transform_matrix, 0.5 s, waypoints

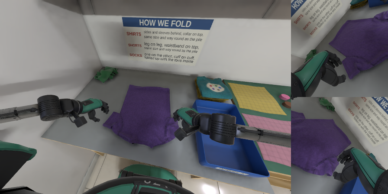R 352 -108 91, 1 0 -100, 92 39 1, 38, tips 15 20 124, 21 74 125, 4 74 126, -12 74 122, -28 76 110. L 345 280 89, 1 0 -100, -93 37 -1, 38, tips 15 -20 124, 21 -73 125, 4 -73 125, -13 -74 122, -27 -76 109. Base. Head 9 43. Camera 129 13 528, 64 11 -76, 15 -99 -2
right matrix: -0.385 0.923 0.013 0.352 0.923 0.385 -0.002 -0.108 -0.007 0.011 -1.000 0.091; gripper: 0.038; thumb: 0.015 0.020 0.124; index: 0.021 0.074 0.125; middle: 0.004 0.074 0.126; ring: -0.012 0.074 0.122; little: -0.028 0.076 0.110
left matrix: -0.370 -0.929 0.008 0.345 -0.929 0.370 -0.003 0.280 0.000 -0.008 -1.000 0.089; gripper: 0.038; thumb: 0.015 -0.020 0.124; index: 0.021 -0.073 0.125; middle: 0.004 -0.073 0.125; ring: -0.013 -0.074 0.122; little: -0.027 -0.076 0.109
base: 0.000 0.000 0.000
head: 0.151 0.751

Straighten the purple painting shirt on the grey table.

right matrix: -0.488 0.873 0.017 0.322 0.873 0.488 0.003 -0.090 -0.006 0.016 -1.000 0.035; gripper: 0.039; little: -0.028 0.076 0.109
left matrix: -0.337 -0.941 0.010 0.335 -0.941 0.337 -0.003 0.277 -0.001 -0.011 -1.000 0.030; little: -0.028 -0.076 0.109
head: 0.149 0.750
